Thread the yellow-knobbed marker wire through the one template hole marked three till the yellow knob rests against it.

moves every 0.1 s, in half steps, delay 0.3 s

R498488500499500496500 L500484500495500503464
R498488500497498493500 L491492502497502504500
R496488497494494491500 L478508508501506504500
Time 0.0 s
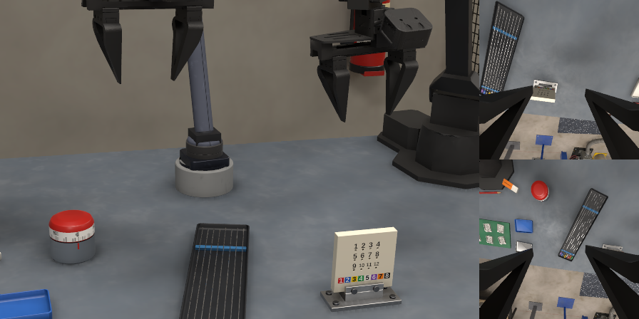C520 R474565484499600500593501538066 L545581503501600501593499537066

R495486495489486485500 L452524513507512507500
R496482491484478480500 L425538515510520512500
R497480485479472473500 L402550519511526517500
R498480481477470471500 L389552522512528519500
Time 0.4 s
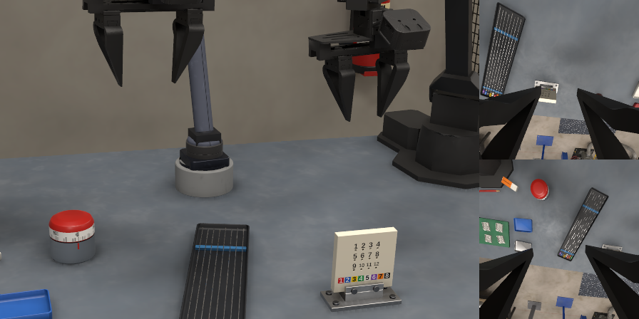C520 R475566483499600500592501540066 L543582504500600502593500536041

R498482479475468470500 L385556525514530519500
R498482479475468470500 L386560527514530519500
R498484479475468470500 L388562530516530520500
R500482482478470469500 L390562530516530520500
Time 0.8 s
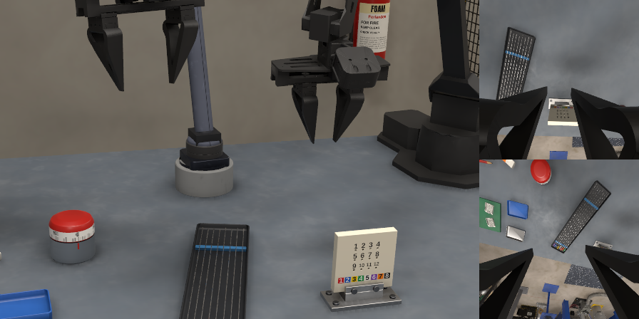C520 R475566481511599491584495554066 L529592507494599511597503523030

R499482484481476472500 L393562525516528520500
R499482485486482477500 L400562518515526517500
R498482491491488484500 L417560507511520515500
L436556495506514511500
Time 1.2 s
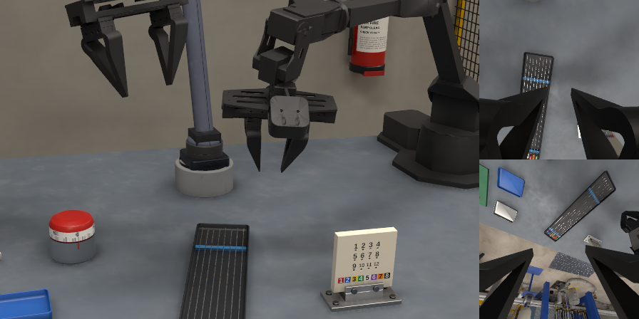C520 R476566477529594483570492571066 L510606512487596525599512506030

L456546485
R496482499497500493500 L473532480498502508500
L487514483
L493498486
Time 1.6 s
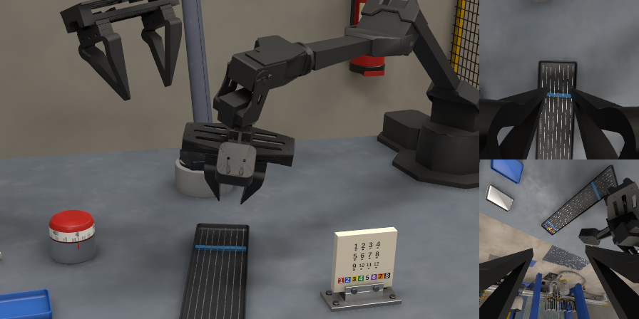C520 R476566476534592481566491575066 L499618513485594532599517497030

hold
hold
hold
L493486494497500505479
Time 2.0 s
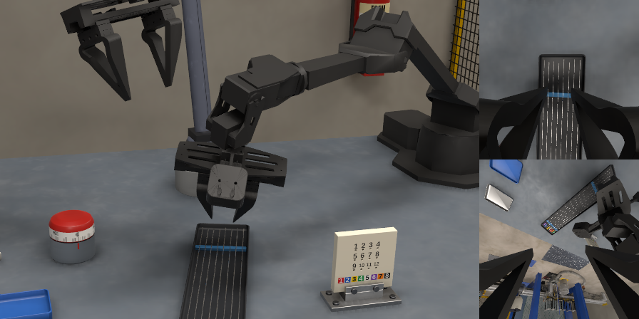C520 R476566476534592481566491575066 L498622512484593532598517497030

L494498499503498507500
L495512503508498510500
L497526505510496510500
L495530503510496510500
L493524503
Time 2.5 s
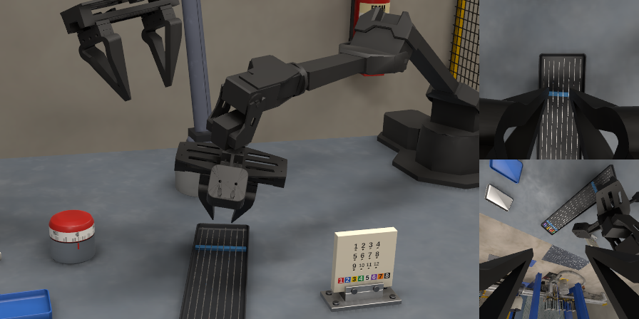C520 R476566476534592481566491575066 L497622512483593532598518498021

L491516504503500505500
L491506504
hold
L491494502
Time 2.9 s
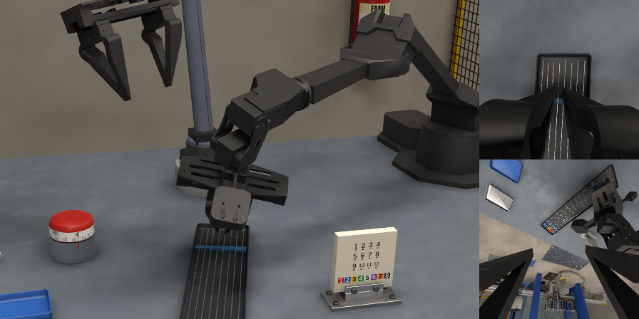C520 R476566476534592481566491575066 L497628513479590538598522501008

hold
hold
hold
hold
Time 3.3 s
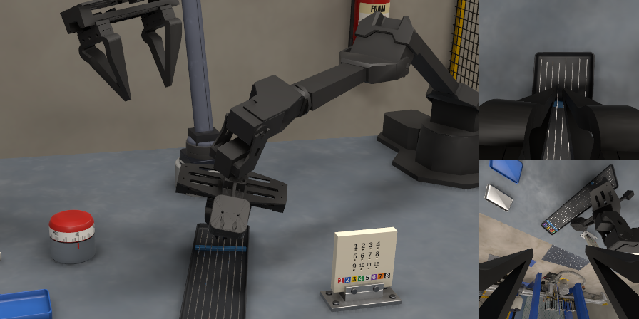C520 R476566476534592481566491575066 L497629513479590538598522501008

L492490500
L490492500
L488498500
L486500499
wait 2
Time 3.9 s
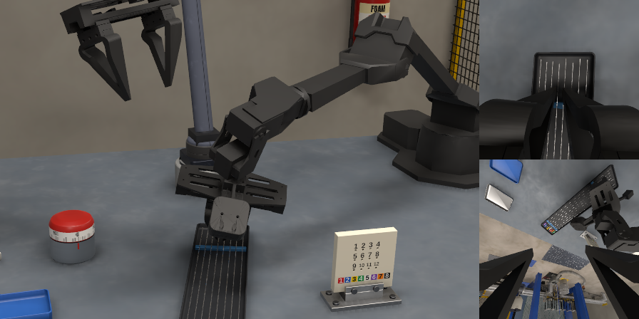C520 R476566476534592481566491575066 L497630513480590539598522501008

hold
hold
hold
hold
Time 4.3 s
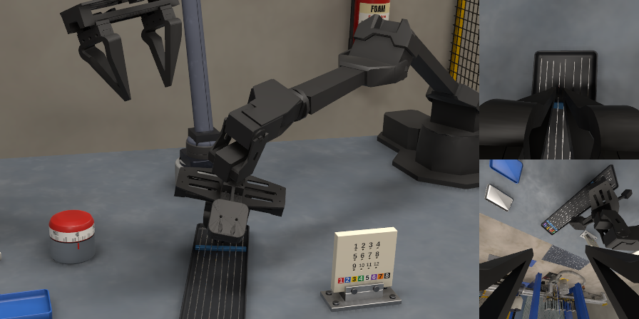C520 R476566476534592481566491575066 L496631513479590539597522501008

hold
hold
hold
hold
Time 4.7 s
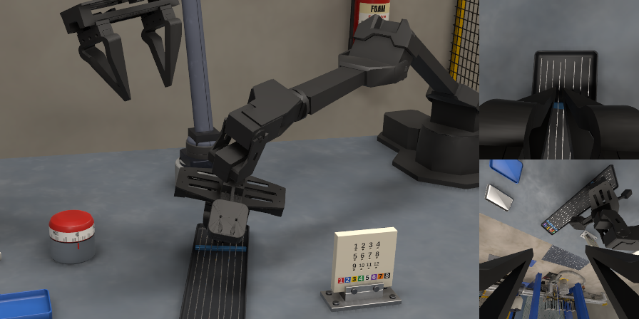C520 R476566476534592481566491575066 L496631513479590539597522501008

hold
hold
hold
hold
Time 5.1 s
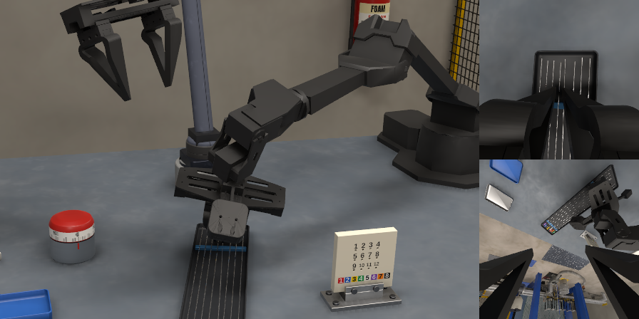C520 R476566476534592481566491575066 L496631513479590539597522501008

hold
hold
hold
hold
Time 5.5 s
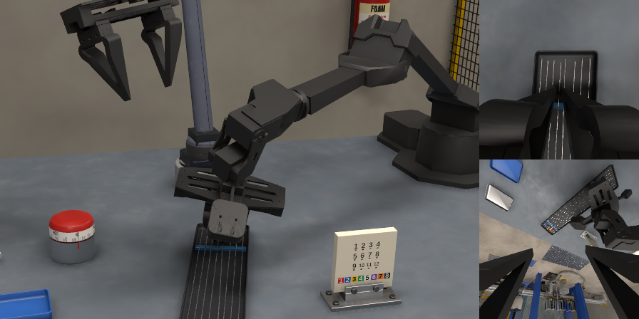C520 R476566476534592481566491575066 L496631513479590539597522501008

hold
hold
hold
hold
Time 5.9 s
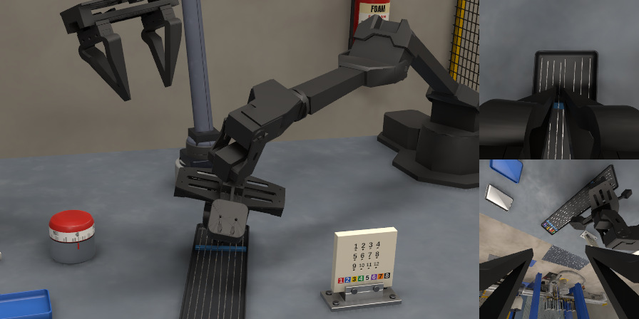C520 R476566476534592481566491575066 L496631513479590539597522501008

hold
hold
hold
hold
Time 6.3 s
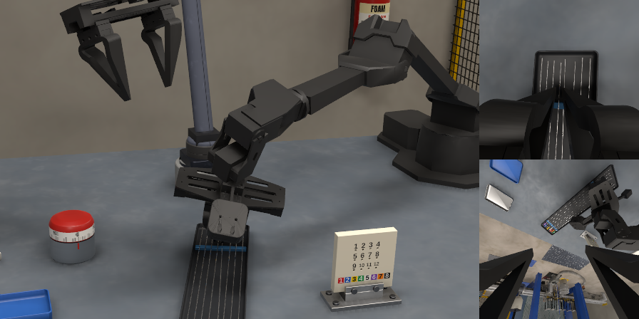C520 R476566476534592481566491575066 L496631513479590539597522501008

hold
hold
hold
hold
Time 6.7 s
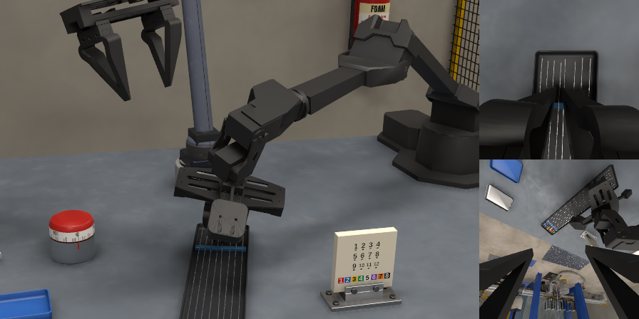C520 R476566476534592481566491575066 L496631513479590539597522501008

hold
hold
L492496500
hold
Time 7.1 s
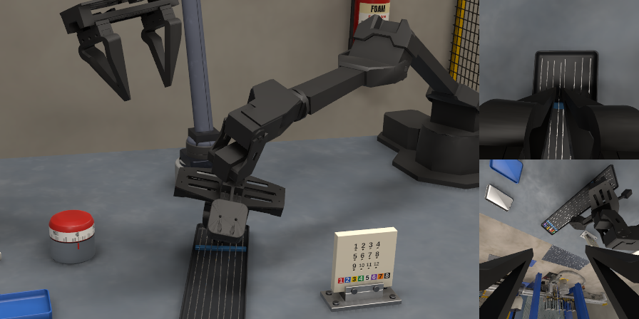C520 R476566476534592481566491575066 L496631513479590539597522501008

hold
hold
hold
hold
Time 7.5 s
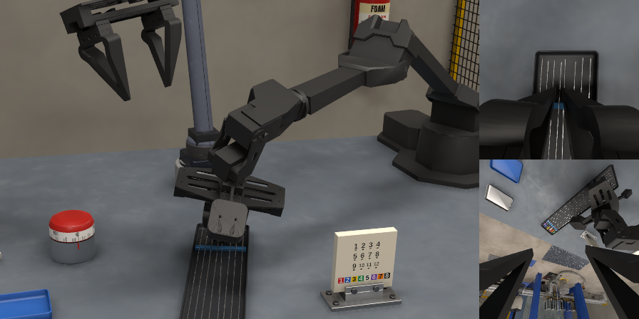C520 R476566476534592481566491575066 L496631513479590539597522501008

hold
hold
hold
hold
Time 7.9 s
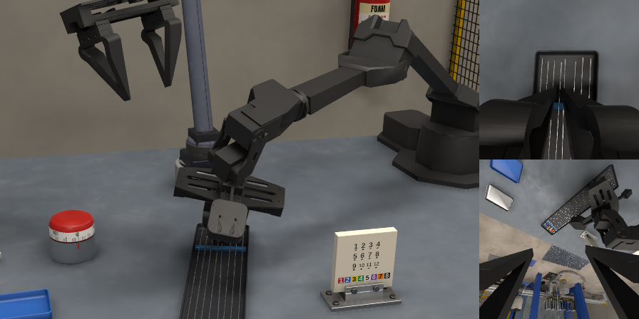C520 R476566476534592481566491575066 L496631513479590539597523501008

hold
L491468496493502505500
L489444494491502506500
L489436492488502508500
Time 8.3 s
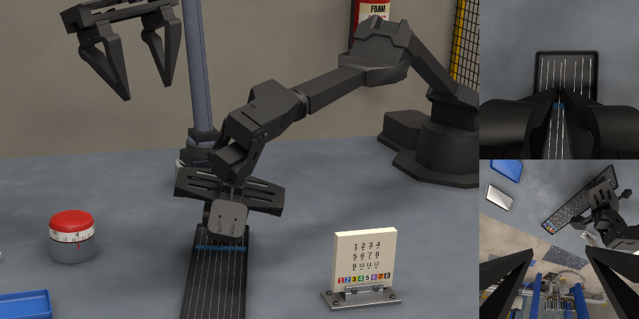C520 R476566476534592481566491575066 L496631513479590539597523501008

L490432490488500508500
L490432490
L492434490
L491440492
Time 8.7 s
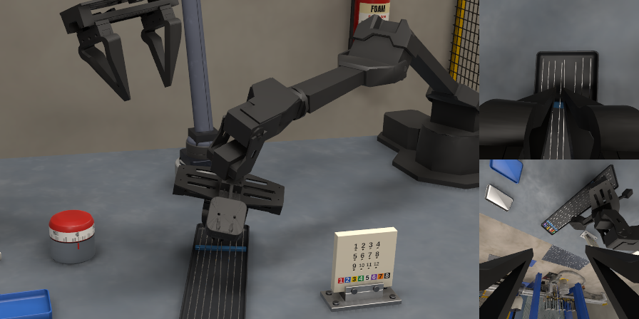C520 R476566476534592481566491575066 L496630513479590538597522500008

hold
hold
hold
hold
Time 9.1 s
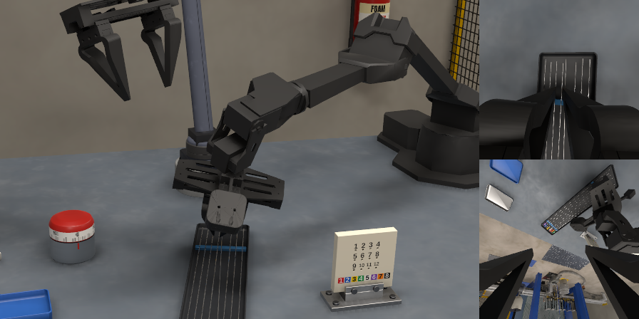C520 R476566476534592481566491575066 L496628513479590537597523500008

hold
hold
hold
hold
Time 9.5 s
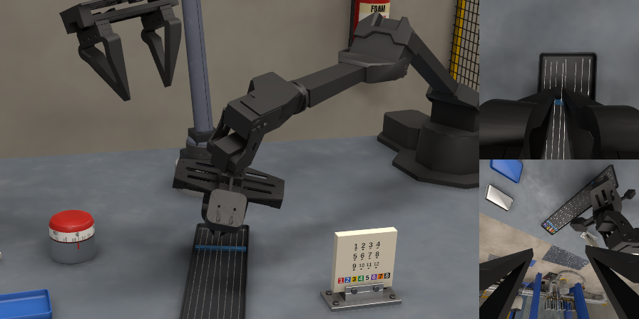C520 R476566476534592481566491575066 L496628513479590537597523500008

hold
hold
L496472497497500504503
L500494502500500500503
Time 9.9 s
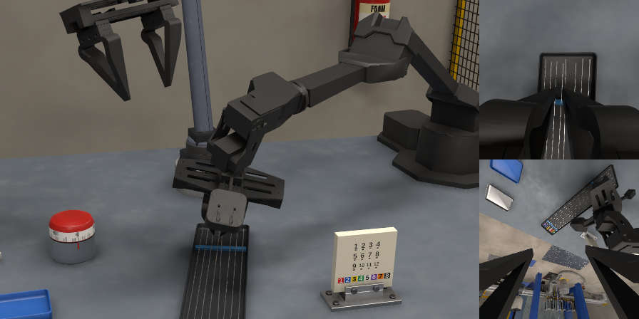C520 R476566476534592481566491575066 L496628513479590537597523500008

L500502500502498500500
L498504498502498502496
L498504498
L499498496500498502500
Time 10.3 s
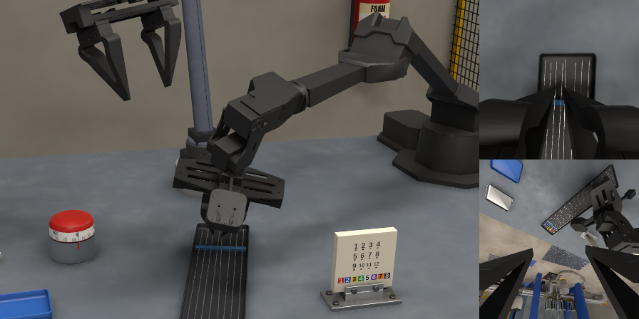C520 R476566476534592481566491575066 L496628513479590537597522500011

hold
hold
hold
L499490496
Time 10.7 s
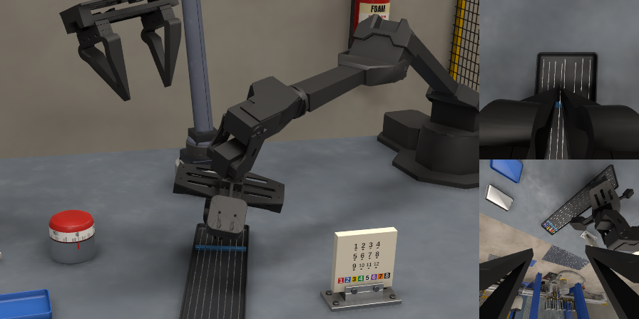C520 R476566476534592481566491575066 L496630513479590538598522501004

hold
hold
hold
hold
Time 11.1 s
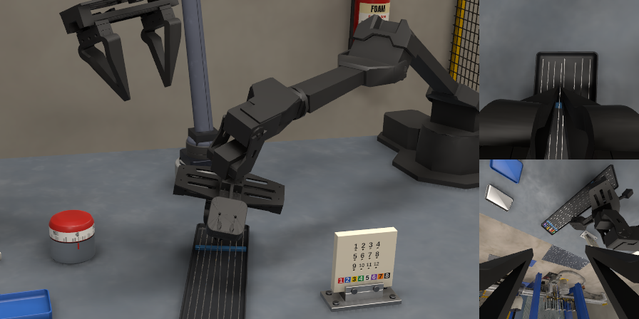C520 R476566476534592481566491575066 L496630513480590538598522501004

hold
hold
hold
hold
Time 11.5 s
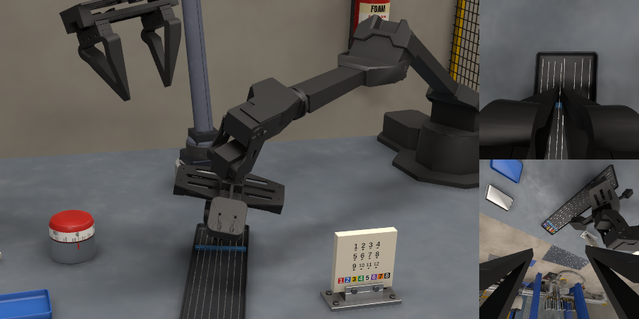C520 R476566476534592481566491575066 L496630513480590538598522501004

hold
L499490496
L499496496
L499500496
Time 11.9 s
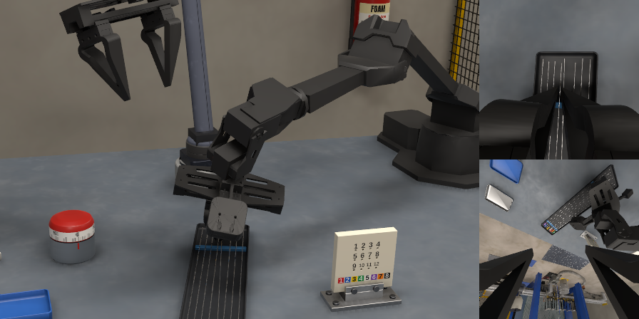C520 R476566476534592481566491575066 L496630513480590538598522501004

hold
hold
L498496498
hold
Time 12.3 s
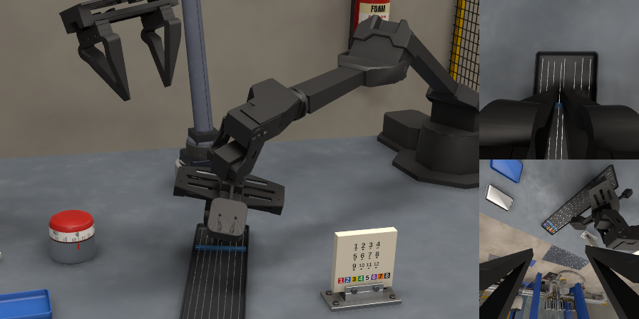C520 R476566476534592481566491575066 L496631513479590538598522501004

hold
hold
L497490495497500504495
hold
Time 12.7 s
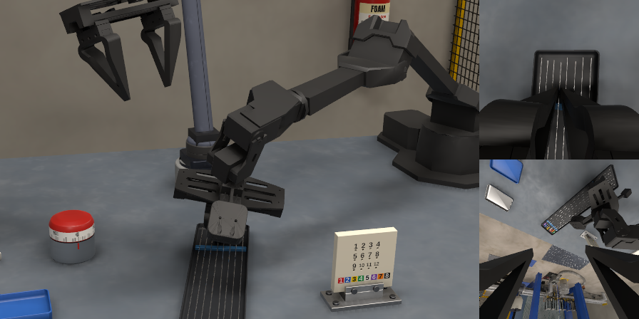C520 R476566476534592481566491575066 L496631513479590538598522501004

hold
hold
hold
hold
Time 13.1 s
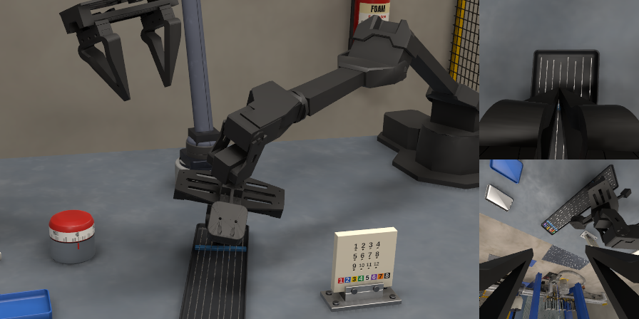C520 R476566476534592481566491575066 L496632513479590538598522502000

hold
hold
hold
hold
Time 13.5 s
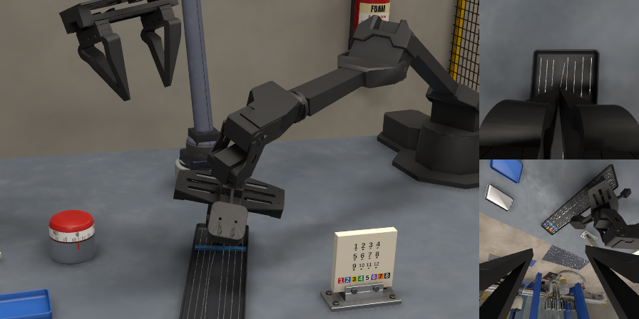C520 R476566476534592481566491575066 L496632513479590538598522502000

hold
hold
hold
hold
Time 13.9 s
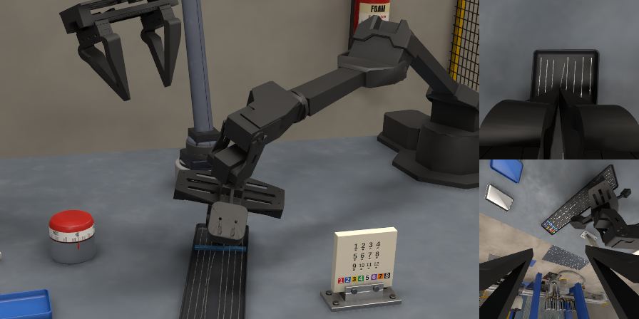C520 R476566476534592481566491575066 L496632513479590538598522502000

hold
hold
L495460493495500505500
L494432491490500508500
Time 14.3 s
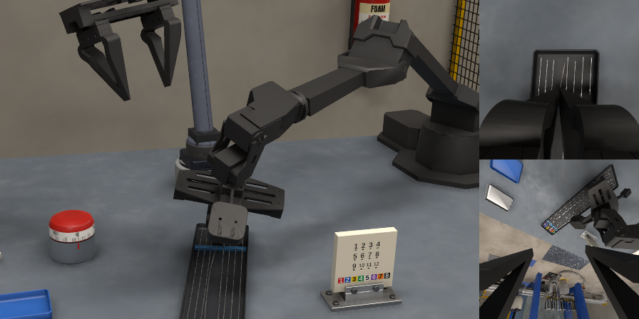C520 R476566476535592481566491575066 L496632513479590538598522502000

L493418493486500507500
L493406494478500508500
L494398499468500508500
L493396503460502508500
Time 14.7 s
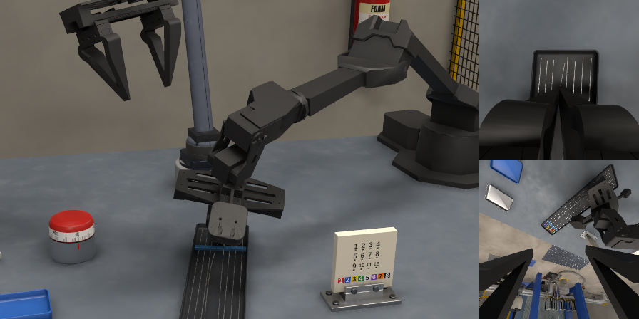C520 R476566476535592481566491575066 L496632513479590539598522502000

L493390503454502507500
L495386503449504508500
L500392500454510507500
L505402497460518508500
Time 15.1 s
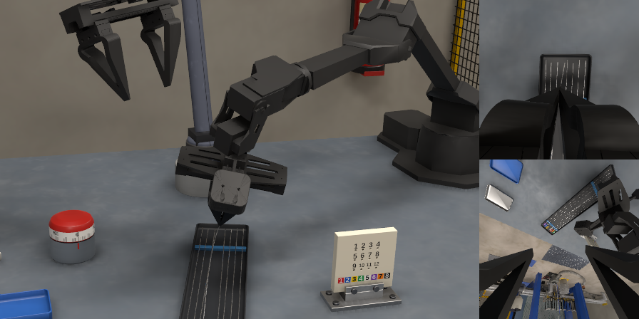C520 R476566476535592481566491575066 L497623513479594528598522499000

L514412493470530506500
L519422488480538506500
L523442488489542504500
L525456489494544501500
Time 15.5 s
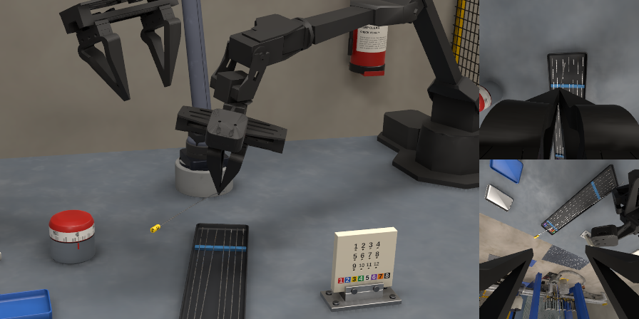C520 R476566476535592481566491575066 L497611514479598506597521487000

L525458489496544501500
L522458490496546501500
L522460490496546501500
L525462489496546501500
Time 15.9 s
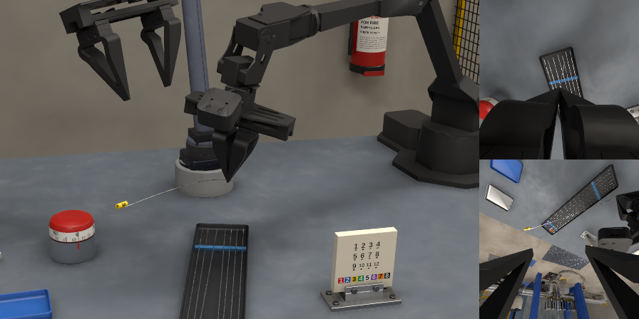C520 R476566476535592481566491575066 L500608513482598507592520465000

L526454491492546500500
L530448492489548502500
L534456493491548502500
L538462492491546502500
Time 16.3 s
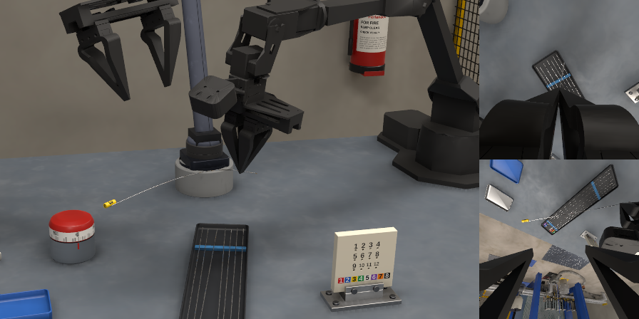C520 R476566476535592481566491575066 L505603512485598511577518439000

L541462490491546502500
L543462490491546502500
L541462490491546502500
L539462490489546502500
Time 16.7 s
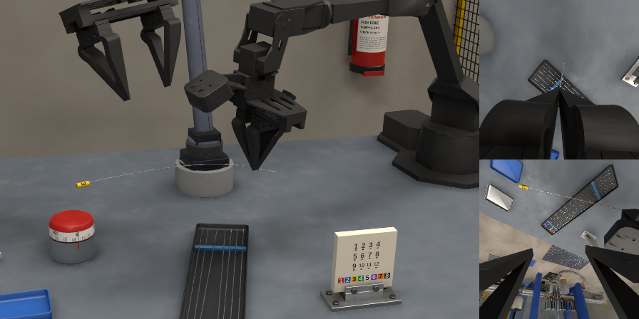C520 R476566476535592481566491575066 L510603511491599513557516419000

L539462490489546502500
L539464490489546502500
L535466487489546502500
L534468485489546504500
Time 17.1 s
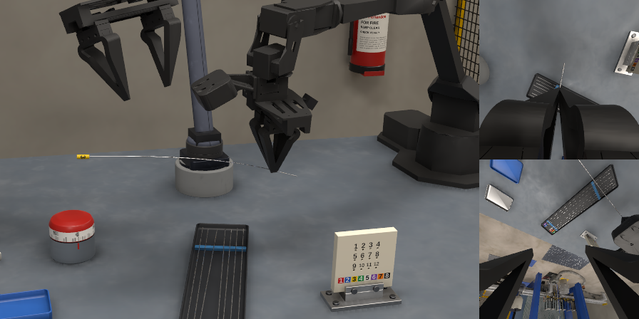C520 R476566476535592481566491575066 L515603510495599514535515408000

L533470486489546506500
L533470486489546506500
L532468484489544506500
L531468486489546506500
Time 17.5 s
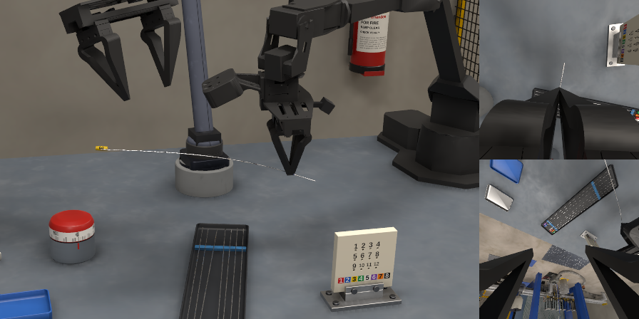C520 R476566476535592481566491575066 L521603508500599512505512401000

L531470486489546506500
L531470486489546504500
L530470486487546503500
L528470485485544501500
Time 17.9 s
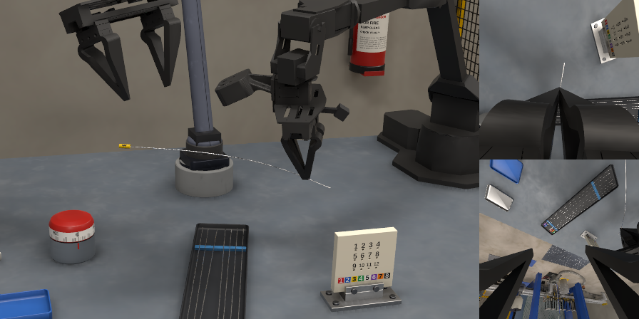C520 R476566476535592481566491575066 L526604506502599510481511402000

L523468488484544499500
R498484500 L517468489480544496500
R505490503495496493500 L514468491479544494500
R517502508492492490500 L510468492477546493500
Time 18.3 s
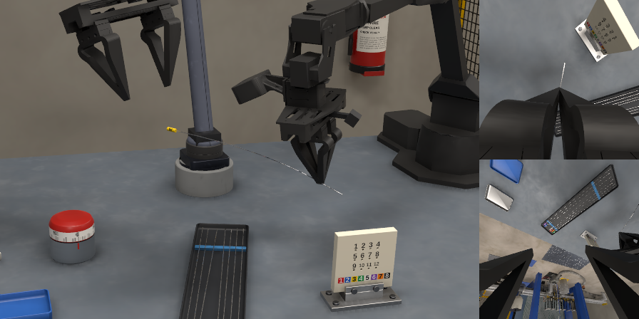C520 R476566476535592481566491575066 L531605504505600506452508413000

R536526516488486487500 L508466491477546493500
R554548524485480485500 L508466489475544493500
R570564527484474480500 L510468490475544493500
R578574528482472478500 L510468490475544493500
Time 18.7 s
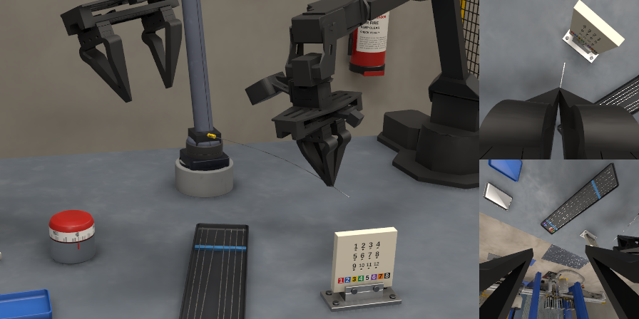C520 R477567476536591481565491576066 L534605503511599499434506425000

R580576527480470478500 L511470488475544491500
R580574529481470476500 L511472484475544493500
R580570529479470475500 L518478473475540493500
R580566529481470476500 L520482463475536495500
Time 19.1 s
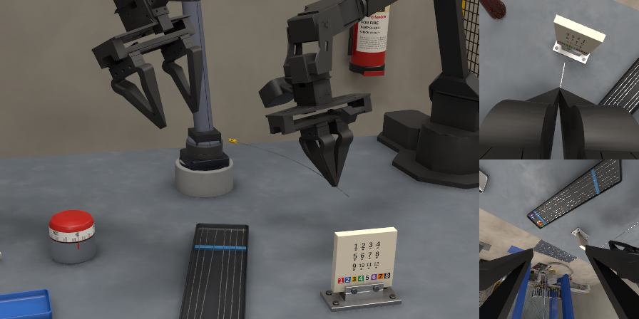C520 R488579481548585479552492585066 L536605502515598484416505447000

R577562530481472476500 L520482463478528497500
R572558529482474478500 L517480467482520500500
R558546524486480481500 L511474476
R543532519491484486500
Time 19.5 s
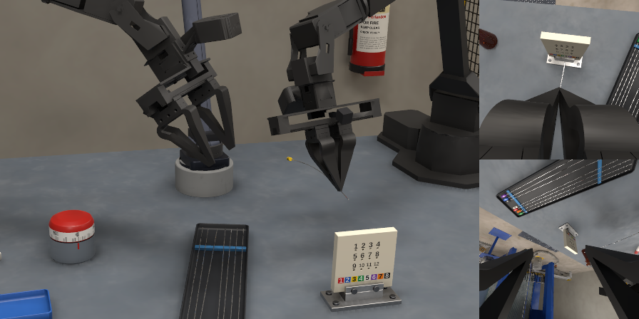C520 R499590485560577479539495592066 L538607499516595473407506465000

R526516512494490491500 L502468492491502504500
hold
hold
hold
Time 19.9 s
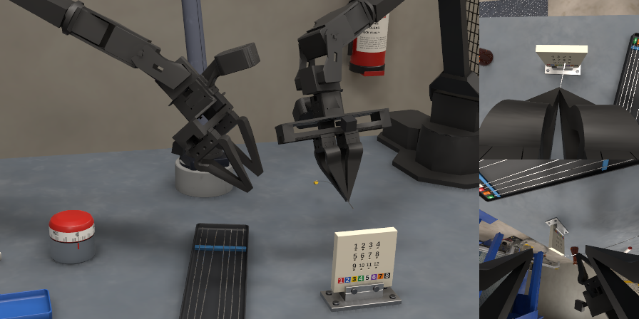C520 R509599489570569481527500596066 L540608495515593467404506472000

hold
hold
hold
hold
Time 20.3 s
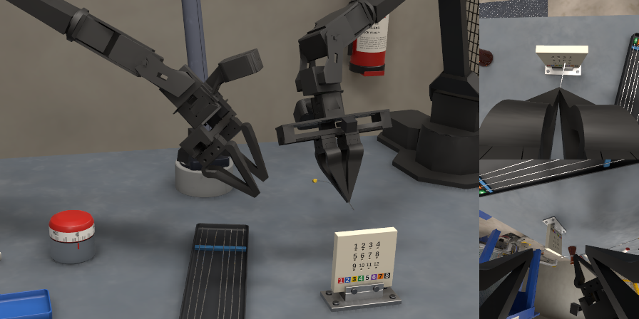C520 R510600489571568481525501597066 L540609495516593467404506473000

hold
hold
hold
hold
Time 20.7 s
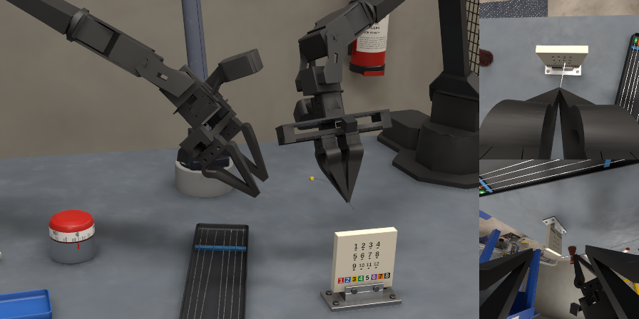C520 R510600489571568481525501597066 L540609495516593467404506473000

hold
hold
hold
hold
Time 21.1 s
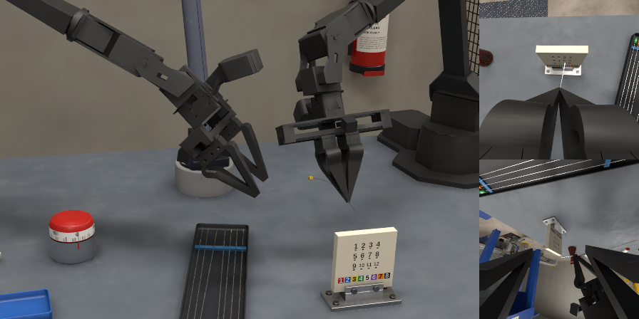C520 R510600489571568481525501597066 L540609495516593467404506473000

hold
hold
hold
hold
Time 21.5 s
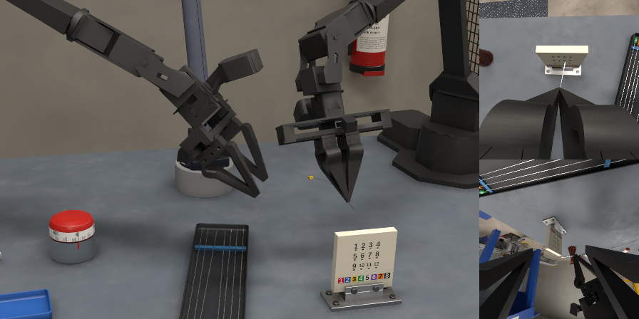C520 R510601489571568481525501597066 L540609495515593467404506473000

hold
hold
hold
hold
